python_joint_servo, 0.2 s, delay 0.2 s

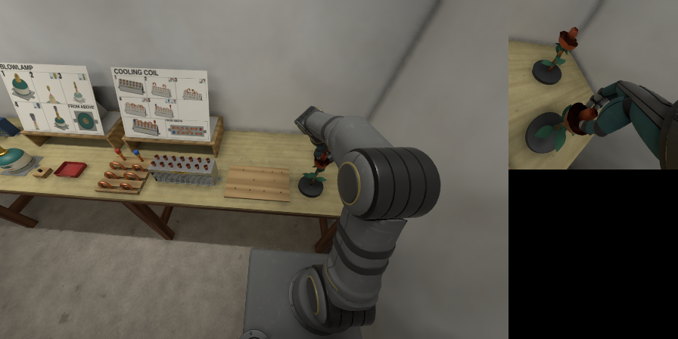R joints -7 15 -1 105 -43 58 98, 492 -54 217, 0 0 -100, 35 -94 0, 25, tips 12 21 105, 20 58 105, 6 58 105. Torso joints 567. Camera 14 165 731, 61 5 -79, 8 -100 0
arm.servo_j([-0.125, 0.263, -0.025, 1.832, -0.748, 1.011, 1.713])
arm.gripper.move(0.025)
arm.move_thumb(0.012, 0.021, 0.105)
arm.move_index(0.020, 0.058, 0.105)
arm.move_middle(0.006, 0.058, 0.105)
torso.move(0.567)

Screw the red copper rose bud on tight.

arm.servo_j([0.074, 0.063, -0.001, 2.085, -0.487, 0.414, 0.701])
